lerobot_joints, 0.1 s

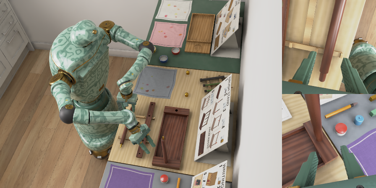R joints 131 39 -128 90 -133 60 -132, 726 -300 132, 68 -18 -71, -6 -98 19, 42. L joints 106 -2 -89 88 119 -101 48, 469 -113 78, 4 -13 -99, -95 -30 0, 46. Torso joints 182. Base. Camera 1230 -902 1627, -39 47 -79, 85 51 -12
{"right_j1.pos": 131.5, "right_j2.pos": 39.0, "right_j3.pos": -128.4, "right_j4.pos": 90.2, "right_j5.pos": -133.1, "right_j6.pos": 60.2, "right_j7.pos": -131.6, "right_grip.pos": 38, "left_j1.pos": 106.1, "left_j2.pos": -2.0, "left_j3.pos": -88.8, "left_j4.pos": 87.9, "left_j5.pos": 118.8, "left_j6.pos": -100.7, "left_j7.pos": 48.5, "left_grip.pos": 42, "t1.pos": 182.4, "forward.pos": 0.0, "left.pos": 0.0, "turn_left.pos": 0.0}

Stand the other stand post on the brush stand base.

{"right_j1.pos": 131.5, "right_j2.pos": 38.9, "right_j3.pos": -128.4, "right_j4.pos": 90.2, "right_j5.pos": -133.1, "right_j6.pos": 60.2, "right_j7.pos": -131.6, "right_grip.pos": 38, "left_j1.pos": 102.6, "left_j2.pos": -10.0, "left_j3.pos": -89.5, "left_j4.pos": 75.7, "left_j5.pos": 115.0, "left_j6.pos": -99.0, "left_j7.pos": 43.6, "left_grip.pos": 42, "t1.pos": 182.4, "forward.pos": 0.0, "left.pos": 0.0, "turn_left.pos": 0.0}
